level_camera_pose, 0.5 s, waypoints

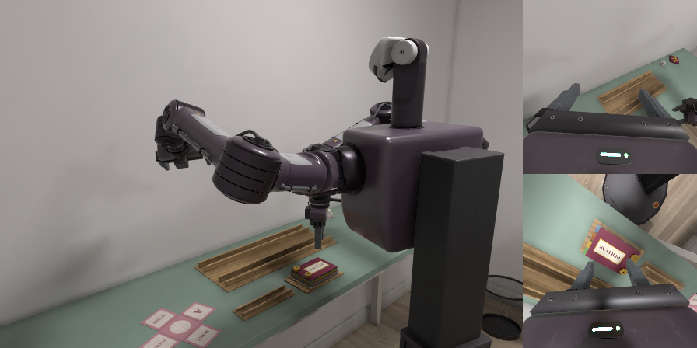R 174 518 1110, 0 100 0, -24 0 -97, 60. L -220 228 1030, -1 56 83, 99 -8 7, 110. Base. Camera 648, -1 25 97, 100 3 0
R543629528500600500476500403060 L445557507499556583599492507110 B500500500

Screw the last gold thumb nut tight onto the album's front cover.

R552623540500600500503500400060
